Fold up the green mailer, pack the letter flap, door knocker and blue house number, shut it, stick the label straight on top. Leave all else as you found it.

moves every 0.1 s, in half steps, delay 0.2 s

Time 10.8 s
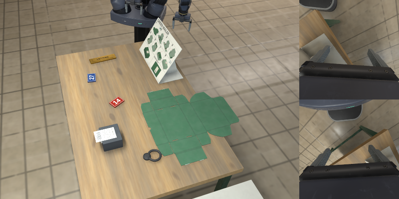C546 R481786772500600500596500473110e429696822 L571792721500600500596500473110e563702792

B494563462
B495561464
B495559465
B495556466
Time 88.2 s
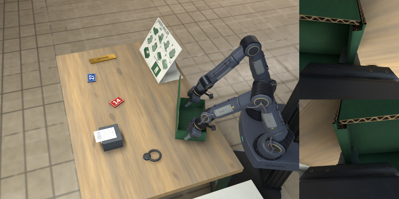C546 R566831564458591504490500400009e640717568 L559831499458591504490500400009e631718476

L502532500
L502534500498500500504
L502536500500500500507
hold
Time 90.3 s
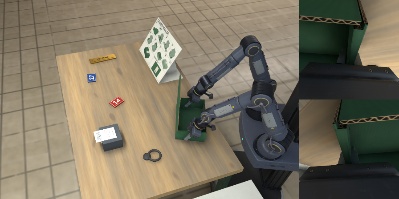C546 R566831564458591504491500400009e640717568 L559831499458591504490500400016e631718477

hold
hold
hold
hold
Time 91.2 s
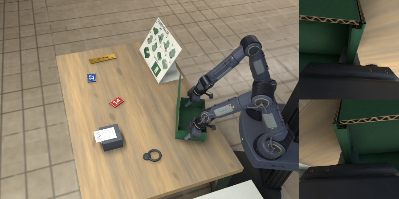C546 R566828564458591504491500400009e643716570 L559828499458591504490500400009e633717473

R543424485 L543424487e564472451
R541430485 L539430487
R527454492 L525454492
hold
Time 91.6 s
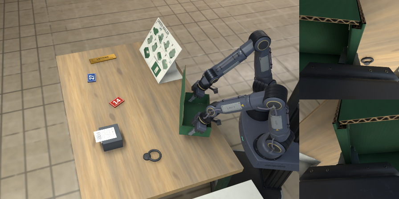C546 R572813562458590504490500400009e657710575 L566814497458591504490500400009e646711464

hold
hold
L504498500
B499497501
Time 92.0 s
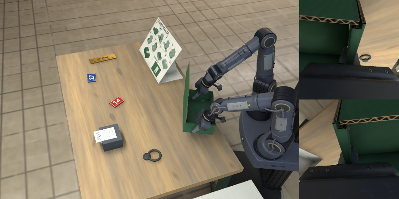C546 R574810561458591504490500400009e659709576 L568810496458591504490500401009e647711462

B497492503
R502498500 B495486506
B493480509
B490474511
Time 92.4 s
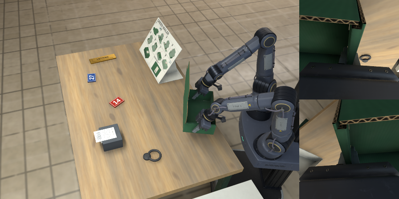C546 R575810562458591504491500400009e660709578 L569810497458591504491500400009e649710464

B488469513
B487463516
B486458518
B484453520
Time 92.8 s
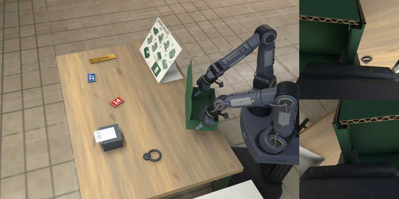C546 R579810569458591502494500400009e664709589 L575810504458591502494500400009e657710475

B482448522
B480445524
B479441526
B478438527
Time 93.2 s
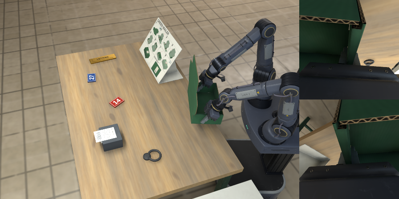C546 R584810581458591500500500400009e668709607 L584810516458591500500500400009e669710493

B478435527
B477432528
B476431530
B475428531
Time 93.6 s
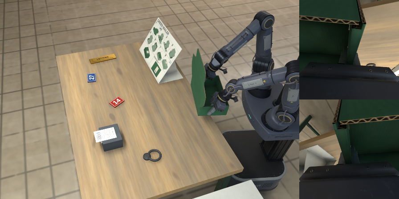C546 R590810599458591496508500400009e672709631 L596810534458591497508500400009e681710518

B476429530
B475426532
B476428531
B475428531
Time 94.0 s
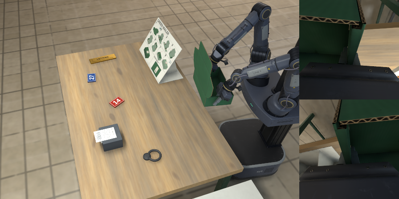C546 R596810618458591493517500401009e674709658 L607810554458591493517500401009e694710546

B475428531
B476430530
B477432528
B477434528
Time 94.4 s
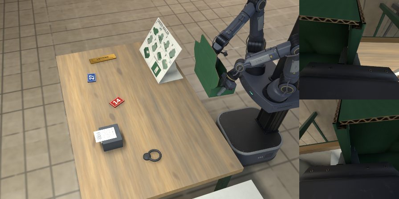C546 R600810638459591489526500403009e674709685 L616810575459591489526500403009e704710575

B478438527
B480442525
B481445524
B483450521
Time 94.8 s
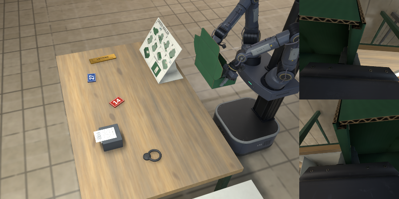C546 R601810656460591486533500406009e672709708 L623810595460591486533500406009e710710601

B484454520
B485459517
B487464515
B489470513
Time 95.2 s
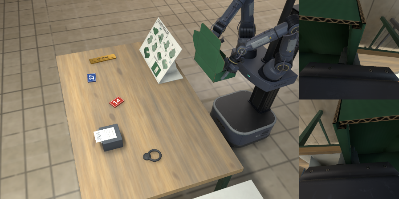C546 R601810670461591483539500408009e669709725 L627810610461591483539500408009e713710620

B492476511
B493482508
B495487505
B498494503
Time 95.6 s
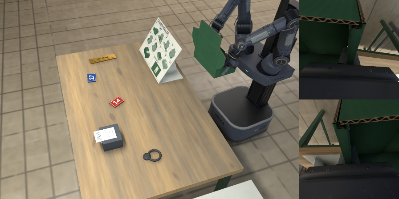C546 R601810678462591482542500409009e667709735 L629810619462591482542500409009e715710631

B499497502
B499497502
B497493505
B495489508
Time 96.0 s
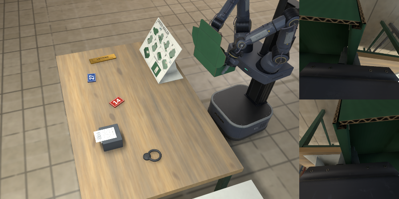C546 R601810680462591482543500410009e666709737 L629810621462591482543500410009e715710634

B493484510
B492480513
B491477516
B490474518
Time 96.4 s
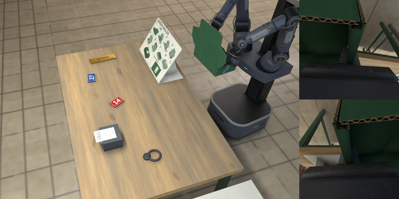C546 R602810683462591481545500411009e665709742 L631810624462591481545500411009e717710640

B488469521
B487466523
B486463525
B485459528
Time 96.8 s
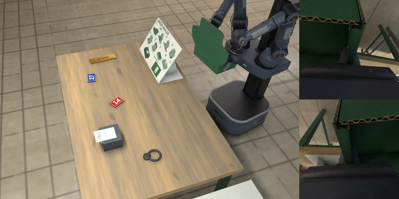C546 R602810688464591479550500414009e662709751 L634810632464591479550500413009e719710653

B483455531
B482452533
B481450534
B480447535
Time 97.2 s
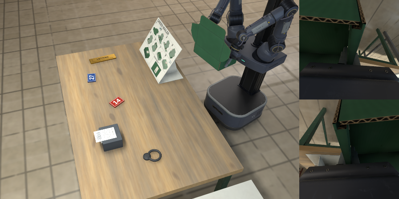C546 R601810696465591476557500418009e656709765 L639810643465591476557500418009e721710672

B479443538
B478441540
R500498503 B477439541
B476436543
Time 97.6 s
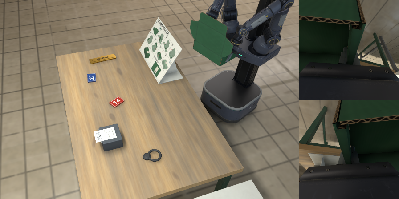C546 R600810707468591472566500425009e647709781 L643810658468591472566500424009e722710696

B476434544
B476432546
B475430547
B474430548
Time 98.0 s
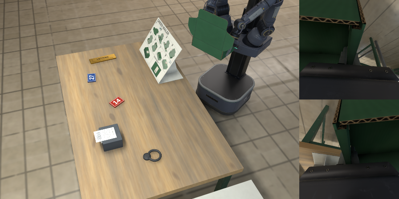C546 R597810720472591469575500433009e634709799 L646810676472591469574500433009e719710724

B474428549
B474427549
B473426550
B473427549
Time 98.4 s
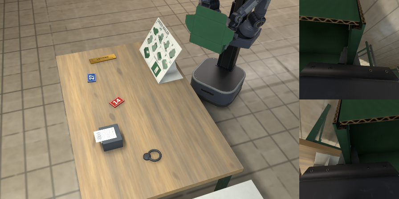C546 R592810733476591465583500444009e617709817 L646810696476591465583500444009e712710755

B474426550
B474425551
B473425551
B473426550
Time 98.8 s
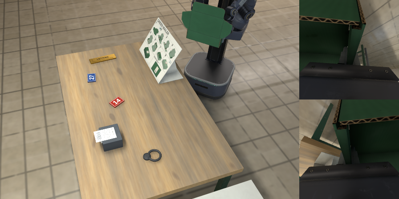C546 R585810746482591462590500457009e597709832 L644810718482591462590500457009e701710785

B473424551
B473425550
B473427549
B474428549
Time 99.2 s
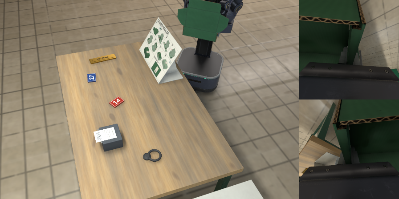C546 R576810758488591460596500471009e575709845 L638810738488591460596500470009e685710813

B475430547
B475431546
B475432545
B476436544
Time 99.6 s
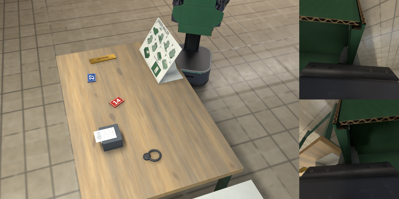C546 R565810767493591458599500484009e553709854 L630810757493591458599500484009e666710837

B477437543
B478439541
B479441539
B480445537
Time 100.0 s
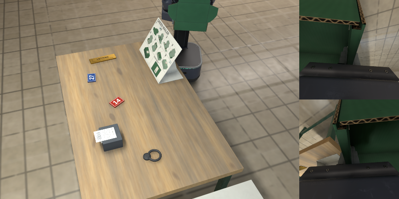C546 R555810775499591458600500497009e532709859 L620810773499591458600500497009e646710857

B480448536
B481449535
B482453532
B483457529
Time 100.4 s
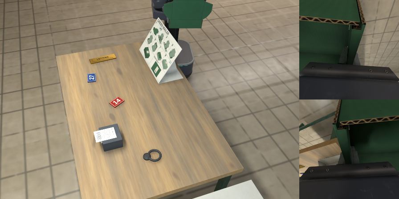C546 R545810780503591458600500508009e514709862 L610810785503591458600500508009e628710871

B484460527
B486462526
B487466523
B489470520
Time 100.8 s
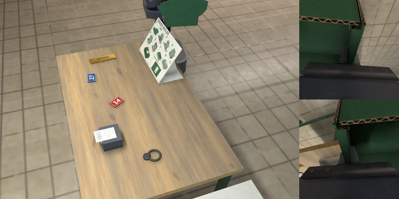C546 R537810784507591458599500516009e500709862 L602810794507591458599500516009e612710881

B490474517
B491478515
B492482513
B494485510
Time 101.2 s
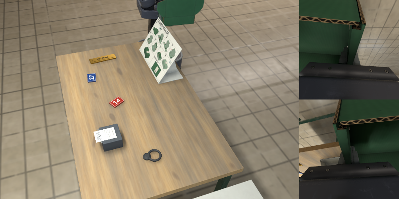C546 R532810786509591459598500522009e491709862 L595810800509591459598500522009e602710887

B496489508
B497493505
hold
B500498501
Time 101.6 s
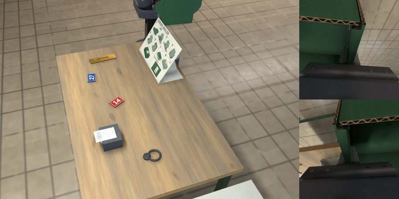C546 R529810787511591459597500524009e487709862 L592810802510591459597500524009e597710889

B500496501
B499492502
B499488503
B499484505
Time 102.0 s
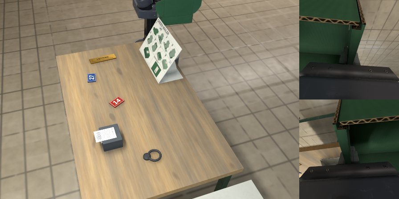C546 R528810787510591459597500525009e485709862 L592810803510591459597500525009e596710889

B499481506
B498478507
B498474508
L498498501 B497470509
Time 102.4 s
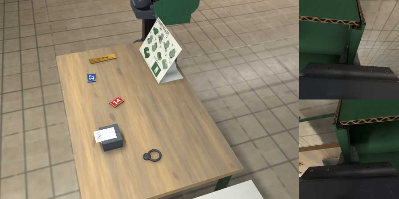C546 R523810785511591459596500526009e478709859 L586810802511591459597500526009e588710889

B497466510
B497464510
B497460512
B497458513
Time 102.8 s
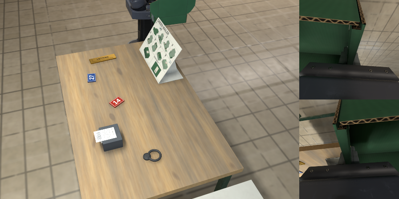C546 R514810783512591460596500529009e466709855 L576810802512591460596500529009e576710888

B496454514
B496451514
B496449515
B496445516
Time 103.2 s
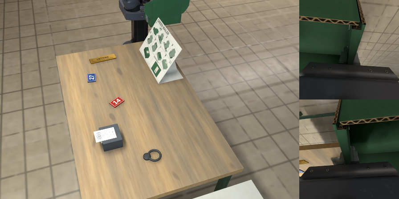C546 R501810779514591460595500532009e450709850 L563810800514591460595500532009e558710886

B495443517
B495441518
B495438519
B496435519
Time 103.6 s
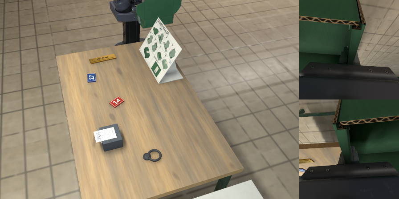C546 R485810773516591461593500537009e430709841 L545810797515591461593500537009e536710883

B495434519
B495432520
B495430521
B495429521
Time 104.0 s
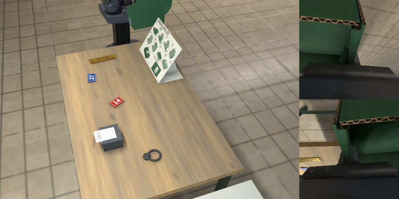C546 R466810766518591462591500542009e407709830 L525810793518591462591500542009e511710878

B495427522
B495425522
B494423523
B494423523
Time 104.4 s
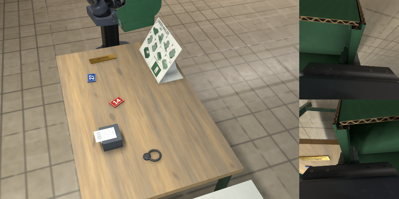C546 R446810756520591463588500548009e383709817 L504810787520591463588500547009e483710871

B494422524
B495421524
B495421523
B494420523
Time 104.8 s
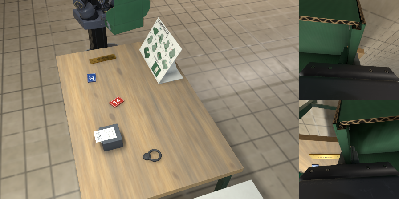C546 R425810745523591464585500553009e358709801 L480810779523591464585500553009e455710862

B494419524
B494420524
B495420524
B494421524
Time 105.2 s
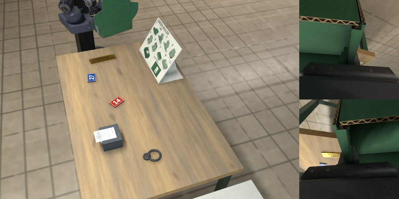C546 R404810731525591466581500559009e334709782 L457810769525591466581500559009e426710850

B494422523
B494420524
B495420524
B495423523
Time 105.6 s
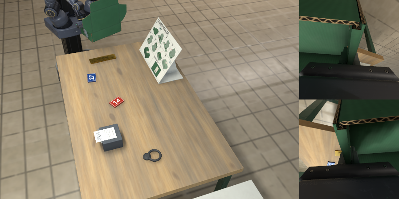C546 R385810716527591468576500564009e311709762 L435810758527591468577500564009e398710836

B495425522
B494425522
B495428521
B495430521
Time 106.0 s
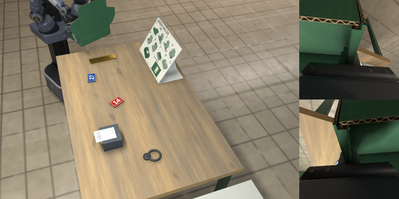C546 R367810700529591470572500569009e290709742 L414810745529591470572500569009e372710821

B495430521
B495431521
B495434520
B495437519
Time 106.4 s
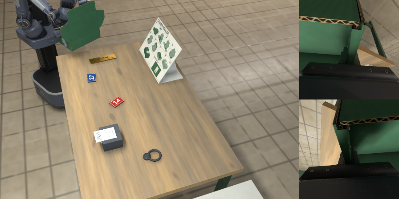C546 R351810685531591471568500574009e272709722 L395810733531591471568500574009e349710806

B495439518
B496441517
B496444516
B496446516
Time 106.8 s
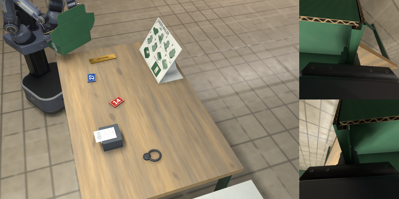C546 R338810670533591473563500577009e257709703 L379810721533591473564500577009e330710791

B496448516
B496451515
B496455513
B496458512
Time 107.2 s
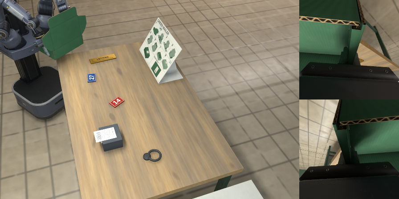C546 R327810657534591475560500580009e246709687 L366810709534591475560500580009e314710778

B497461512
B497465511
B497468510
B498472508
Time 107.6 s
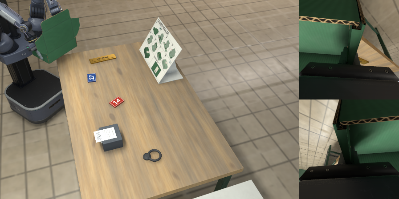C546 R320810647535591476557500582009e238709675 L357810701535591476557500582009e303710768

B498474507
B498478506
B498482506
B499486505
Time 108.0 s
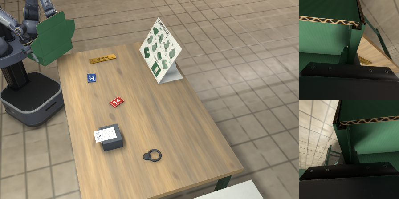C546 R315810640535591477555500584009e232709666 L351810694535591477555500583009e295710761

B499490503
B500493502
B500496501
hold
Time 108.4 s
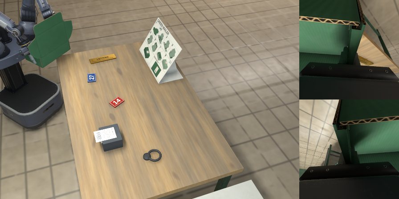C546 R312810637536591477554500584009e230709662 L348810691535591477554500584009e292710758

hold
hold
hold
B501497502
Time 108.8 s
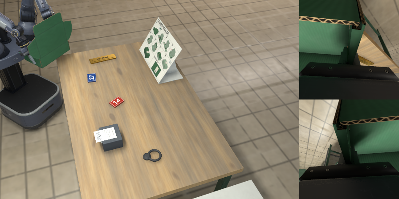C546 R312810636536591477554500584009e230709662 L348810691535591477554500584009e292710758

B504493504
B506488507
B508483510
B510479513
